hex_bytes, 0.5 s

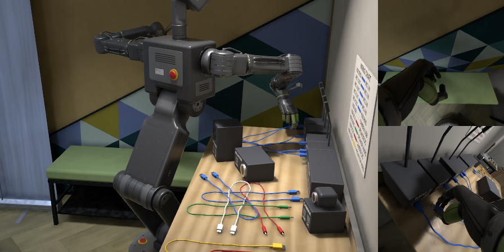R 499 742 1995, 11 99 -1, 22 -3 -98, 9, tips 15 34 124, 24 58 125, 7 58 125, -10 42 56, -22 42 51. L -68 502 2419, 54 83 -10, 17 -22 -96, 9, tips 18 -30 107, 18 -64 108, 7 -44 74, -10 -40 66, -21 -39 60. Base. Camera 794, 0 35 94, 100 0 0

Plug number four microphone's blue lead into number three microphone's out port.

6FD7AF78F7927D7CA1FFF800800800800800800800800800800800800800800800800800800800800800E7D800800800800800800800800800800800800800800800800800800
